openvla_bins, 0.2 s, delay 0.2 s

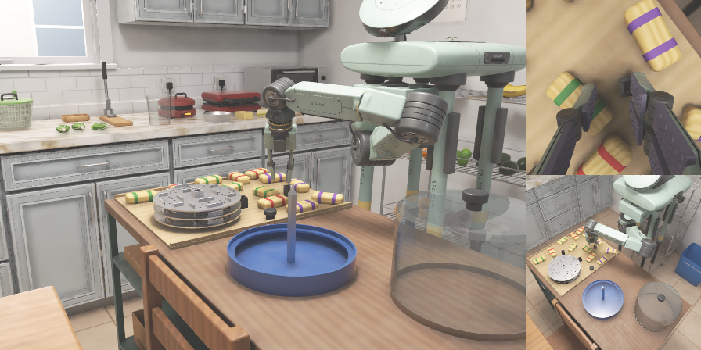R 52 -6 1339, 3 82 57, 99 3 -10, 33. Base. Camera 417, 0 -97 -26

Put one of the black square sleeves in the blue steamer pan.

131 127 130 128 122 126 69 128 128 128
